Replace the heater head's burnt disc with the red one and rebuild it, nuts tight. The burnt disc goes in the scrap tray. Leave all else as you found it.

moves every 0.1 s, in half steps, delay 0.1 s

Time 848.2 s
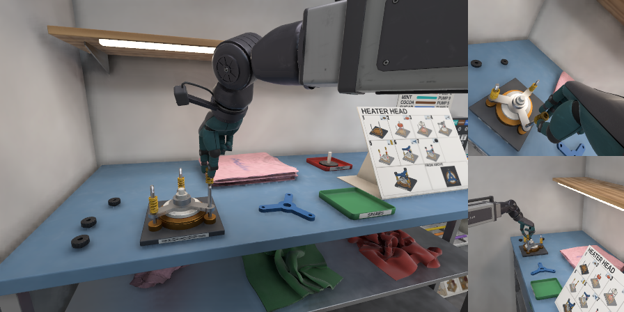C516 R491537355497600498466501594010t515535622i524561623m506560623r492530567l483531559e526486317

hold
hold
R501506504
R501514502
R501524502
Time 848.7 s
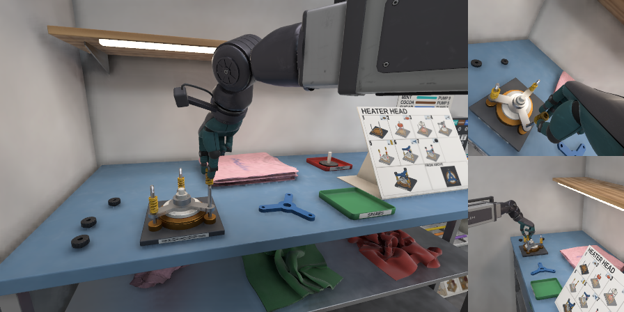C516 R491539355497600498466501594010t515535622i524561623m506560623r492530567l483531559e526487317

R503530503
R503536503
R501538504
R501534502
R501528502
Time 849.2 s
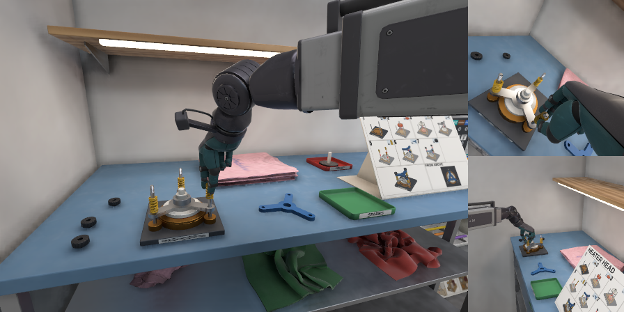C516 R491548355497600498466501594010t515535622i523561623m506560623r492530567l483531559e526494317

R501520504
R501512504
hold
hold
R503500501
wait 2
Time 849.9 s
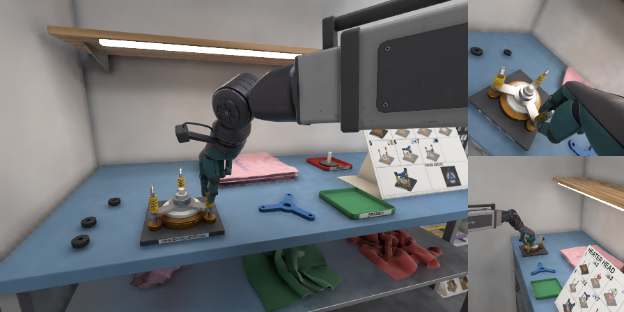C516 R491551355497600498466501594010t515535622i523561623m506560623r492530567l483531559e526497317

hold
R501500504500498500500t500502499m500498499r499500500
R501500504500496500500t500501500i500499500m500499500r500500499l500500499
Rt500499500i500501500m500501500r500500499l500500499
Rl501500500
Rt500499500i500502500m500502500l500500501
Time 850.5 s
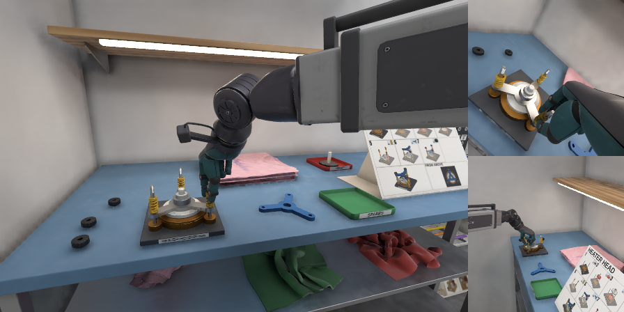C516 R491551355497600498464501593013t515533622i524561623m506560623r492530566l482531559e526497317

R501498502t500499500i500502500m500502500
R501488502t500495500i500505500m500505500r500500501
R503472501t500492500i500508500m500508500r500500505l500500502
R503454501t500490500i500510500m500511500r499501507l501500506
R503442503t500489500i500511500m500511500r499501508l500501507
R509444507500496500500t500489500i500511499m501511500r499501506l500502507
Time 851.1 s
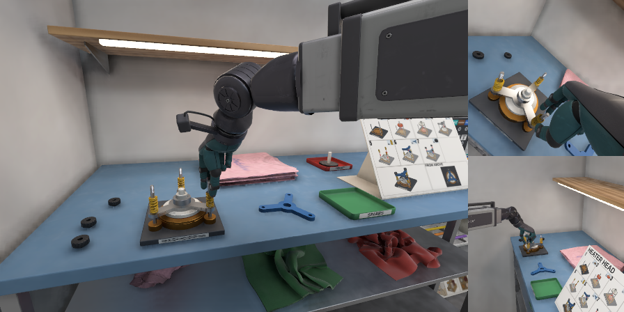C516 R491546355497600498464500593029t515525622i524570624m506570623r492530571l482531562e527493317

R517454511500486500500t500488500i500511499m501511500r500501503l500501502
R529476519500470500500t500488500i500511499m500511500r500501502l500501502
R541498527500456500500t500488500i500511499m500511500l500501502
R556512538500440500500i500508499m500508500l500500504
R567516545500428500500m500505500l500500502
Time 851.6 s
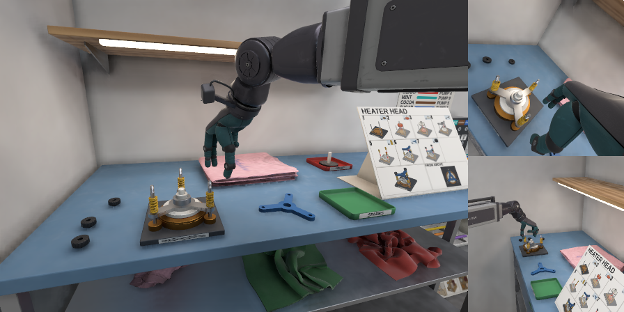C516 R497537358498600498446500584065t515507622i524588623m506587623r491531577l482532568e535486322

R579516542502420499500
R585518538502416499500l500500501
R585522538502416499500
R580528540502418499500
R570548537500426500500
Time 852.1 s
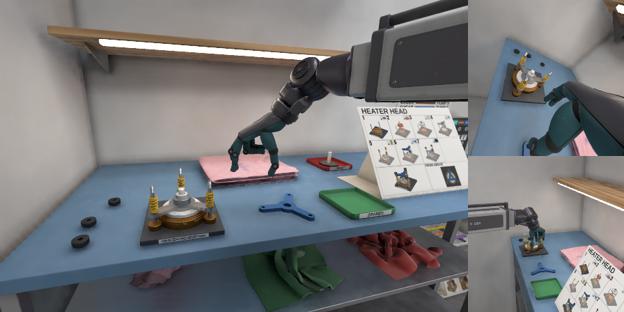C516 R517541369500600499403500526074t515503622i524592622m506592623r491532578l482532570e558489345

R560566533500440500500
R541576523499460498500
R521574511499480498500
R508560505499492498500
R503542503
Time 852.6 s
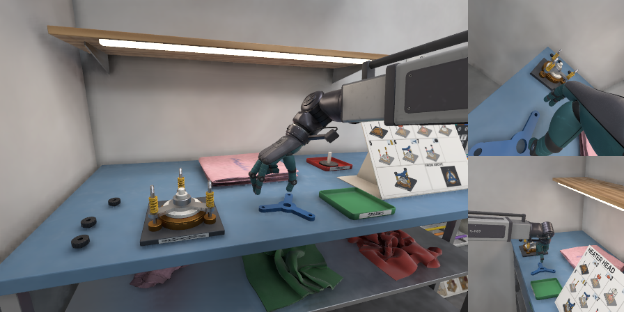C516 R530558375499600500402499479074t515503622i524592622m506592623r491532578l482532570e566503362

R501522502
R500508500
hold
R503500501
hold
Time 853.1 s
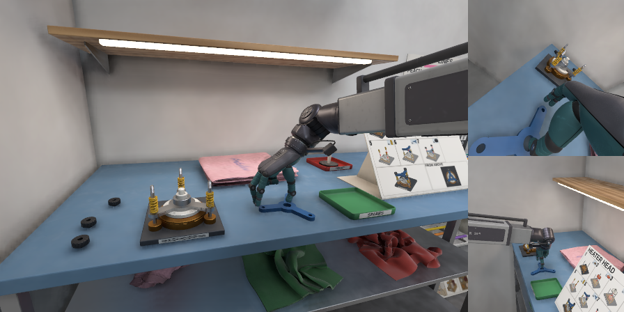C516 R530564376500600500402500478074t515503622i524592622m506592623r491532578l482532570e566508363

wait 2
R501506502
R499512503
R499516503
R501518502
R501514502
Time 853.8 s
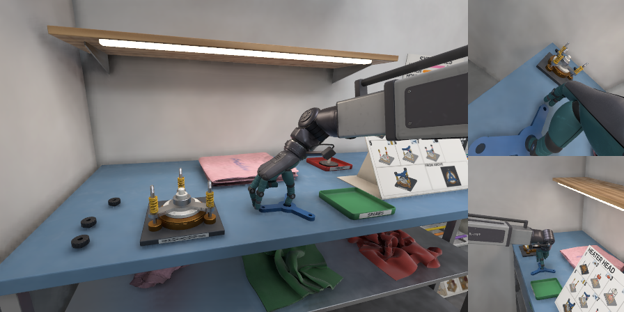C516 R530567376500600500402500478074t515503622i524592622m506592623r491532578l482532570e566510363

R501510502
R501508502
hold
hold
Rt500504500i500491501m500497500
Rt500505500i500490501m500495500
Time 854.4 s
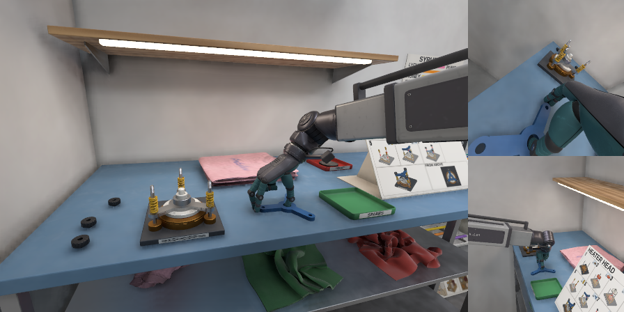C516 R530569376501600500402501478074t515503622i524592622m506592623r491532578l482532570e565512364

Ri500491501
Ri500499500m500495500
Rt500505500i500502500m500495500
Rt500499500m500495500
Rt500499500m500495500
